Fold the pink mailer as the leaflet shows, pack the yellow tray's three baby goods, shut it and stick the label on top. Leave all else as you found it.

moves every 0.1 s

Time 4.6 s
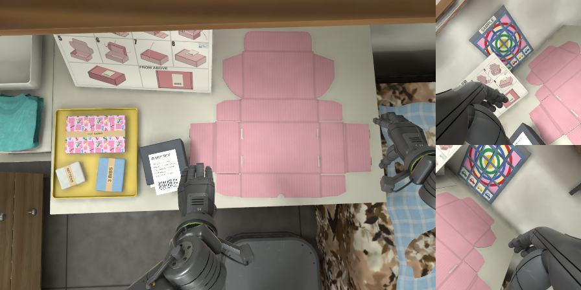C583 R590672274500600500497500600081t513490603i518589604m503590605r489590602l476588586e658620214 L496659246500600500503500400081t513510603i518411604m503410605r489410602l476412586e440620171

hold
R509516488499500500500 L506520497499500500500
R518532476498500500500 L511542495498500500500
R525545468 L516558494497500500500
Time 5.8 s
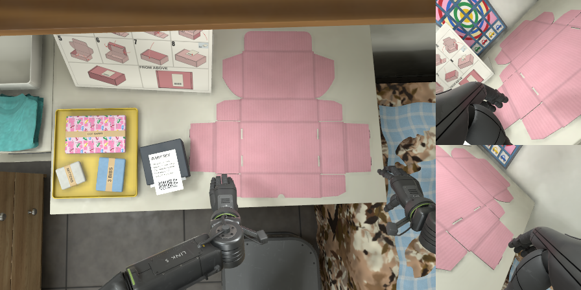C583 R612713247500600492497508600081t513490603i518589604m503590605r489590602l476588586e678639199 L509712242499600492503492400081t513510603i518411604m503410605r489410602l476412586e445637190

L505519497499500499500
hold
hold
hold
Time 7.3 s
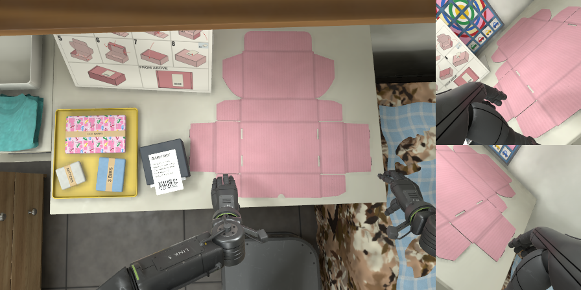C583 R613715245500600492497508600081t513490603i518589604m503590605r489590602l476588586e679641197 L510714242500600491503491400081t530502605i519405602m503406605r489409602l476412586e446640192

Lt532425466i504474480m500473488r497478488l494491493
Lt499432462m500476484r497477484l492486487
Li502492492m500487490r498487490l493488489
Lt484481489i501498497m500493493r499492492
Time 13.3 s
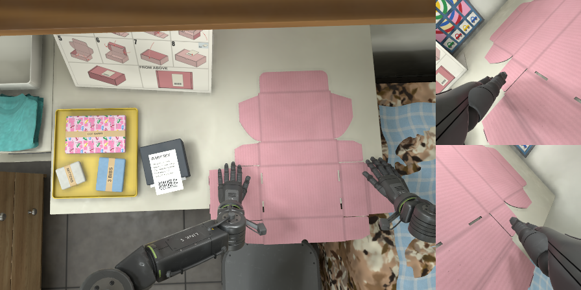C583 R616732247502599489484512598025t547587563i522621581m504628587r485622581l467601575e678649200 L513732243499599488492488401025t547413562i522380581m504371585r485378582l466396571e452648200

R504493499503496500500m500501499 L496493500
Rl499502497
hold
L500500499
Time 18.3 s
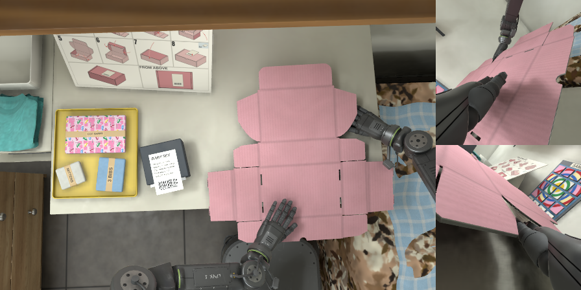C583 R607750297473594519423467555025t547587563i522621581m504629586r485622581l467601575e646683212 L545745223517595525445530422024t547413562i522380581m503373588r485378582l466396571e456678192

Ri500499500 L496501546499488501500e511497516
L497508531e511503510
L498516514500496500500e509508503
Ri500501500 L499522501e507512499
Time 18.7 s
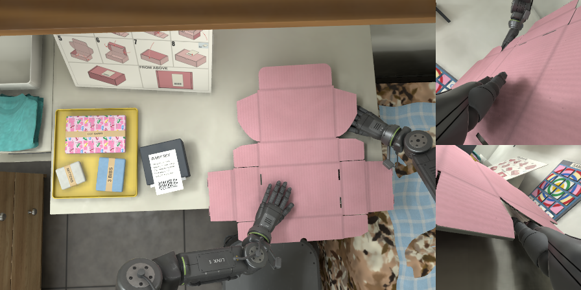C583 R607750297473594519423467555025t547587563i522619581m504629586r485622581l467601574e646683212 L544749233515596525452529417025t547413562i522380581m504372587r485379582l466396571e459678196

L499523497
L499517497m500499499r500501501
Ri500500501 L500511497m500501501r500501501
Li501501502m500502502r500503504
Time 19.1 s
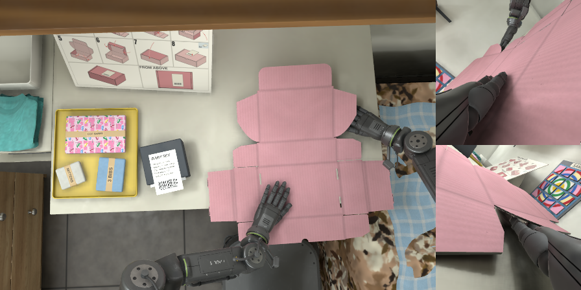C583 R607750297473594519423467555025t547587563i522620582m504629586r485622581l467601574e646684212 L544753233515595528453532418029t547413562i522377577m504367580r485376578l466396571e460681194

Ri500501500 L500505498l501502502
Lm500504504r501504506
R500495499i500501498 Lt501500500i501504505l500502502
R501480497499497498500 Lt500499500i501504506m500505505l500501500
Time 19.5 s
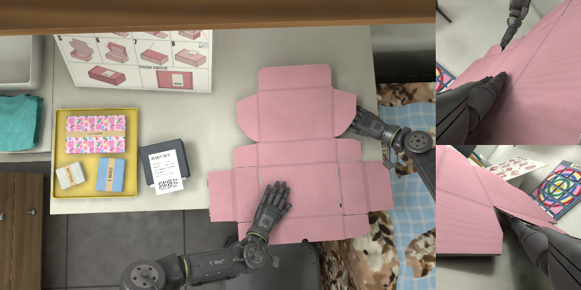C583 R607749297473595519423467555024t547587563i522619584m504629586r485622581l467601574e646683212 L544753233515595528453532418029t547413562i522376577m503367580r485375578l466396571e460682194

R502463495499494497500 Li501505506m500506506
R503452490498493497500i501502497 Lt499500500i501507508m500506507l500501501
R503450485498492498500e533466496 Lt499500500m500507508r501505506l500499500
R502454478498492498500t500501498 Li501508509m500507509r501506507
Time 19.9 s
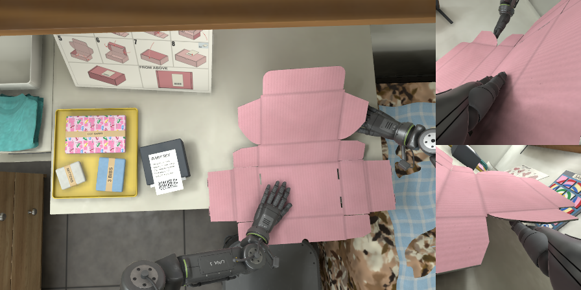C583 R608734293476596515417472549025t546587564i523619584m504629586r485622581l467601574e657674211 L544753233516594529453533418028t546413562i522377578m503368580r485376579l466396570e460682194

R501459472498491498500i500502497 Lm500508509l500501501
R501466466497490498500t502501497 Li501508509m501508509r501506507l500501501
R501471462498490497500 Li501508509m500508509r500507507
R501477459498490497500 Lm500508509r500507508
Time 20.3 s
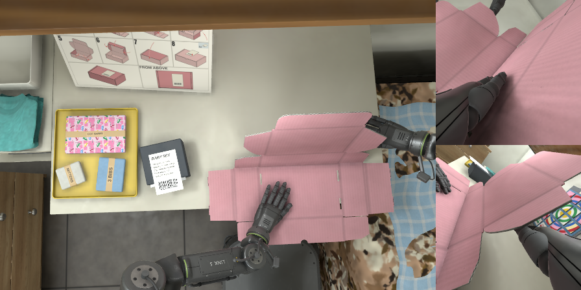C583 R609723283478597511412475541023t544588563i522619584m504629586r485622581l467601574e668665206 L544753233516594529453533418026t546413562i523378580m504369582r485377580l466397571e460681194

R500482457498491496500t504500498 Li500508509m500508510r500508508
R500489455497492495500e521482482 Li500508509
R500493455497493493500t505499499 Lm499508510
R500500455496494493500 Li500508508m499510511r500507508
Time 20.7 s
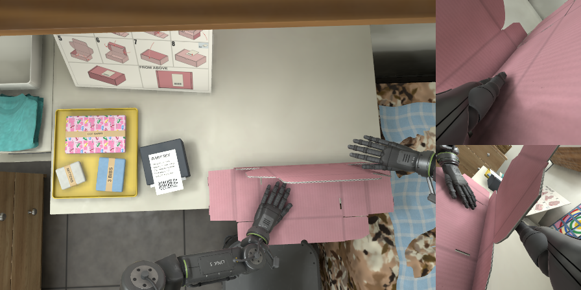C583 R609719265485599506407483532023t545589561i522619584m504629586r485622581l467602574e676658199 L544752233516594529453533418026t546413562i523379581m504369584r485378581l466396571e460682194

R500506455496494492500 Li500509509m499509510r500507508
R500512456496497491500t505498499 Lm499508509
R499515457496499490500t505498500 Li500507507r500506507
R499519458496502489500l501500500 Lm499509509r500506506
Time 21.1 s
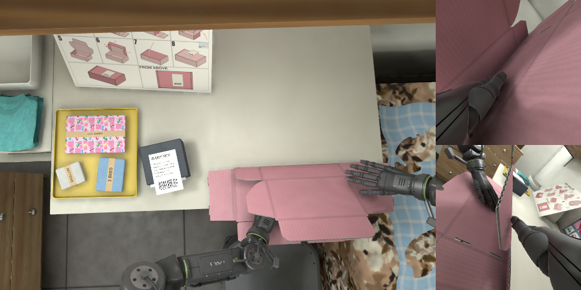C583 R610723250496600502405495530024t547588561i522619584m504629586r485622581l467602573e681655193 L544752233516594529453533418026t546413562i523379581m504370585r485378582l466396571e460682194

R499519465497503490500t504498501l501500500 Lr500507507
R499505491499500497500 Li500508507m499510510
R499488520502497506500t502498501l499500500e496498507 Lm499509509r500506506
R499479542503497511500t502498501l499500500
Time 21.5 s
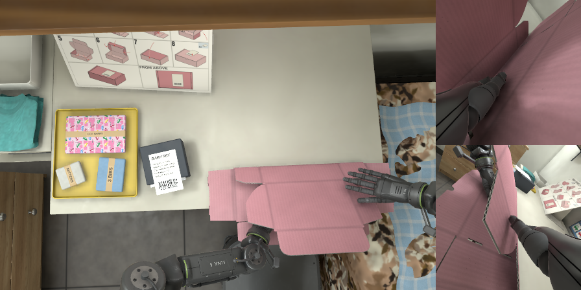C583 R610724248497600501404497529025t549587562i522619584m504629586r485622581l467601575e682655192 L544752233516594530453534418024t546413562i523380582m504371585r485379583l466396571e460682194

R500479551504499512500t500499502 Lm499509509r500506505
R499485554504503512500t501499501 Lr500506505
R499492555504505511500t501499501 Li500506507r500506504
R498501555504508509500t499500500l500500499 Lr500505503
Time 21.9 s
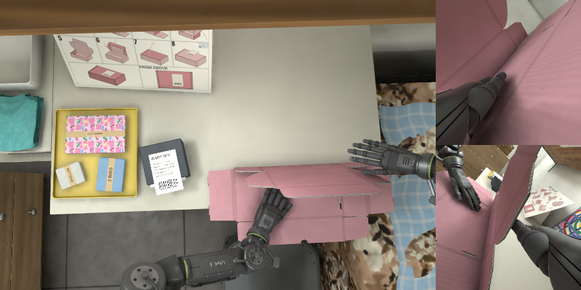C583 R609719267483598505407482532026t550586563i522619584m504629586r485622581l467601575e677658199 L544752233516594530453534418025t546413562i523380582m504371585r485379582l466396571e460681194

R498509555504509507500t500500501e474519525 Lr500504503
R499518552504511505500t498501500e472519524 Lr500505504
R503524547503511504500t497501500l500503497e471520522 Li500507507m500510509r500503502
R520523534502510501500t498501499
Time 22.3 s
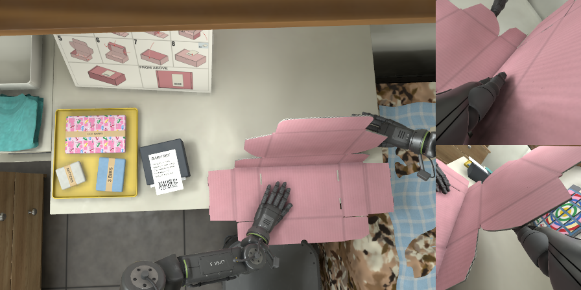C583 R609725286477597510413474542025t547587563i522619584m504629586r485622581l467600575e667665207 L544752233516594529453533418025t546413562i522379581m504370584r485379581l466396571e460681194

R538520520500507498500 Lm499511510r500502502
R552515510499505496500l499502498 Li500508508r500501501
R554512505499504496500l499502498 Lm499510510r500505506
R538508503499502497500
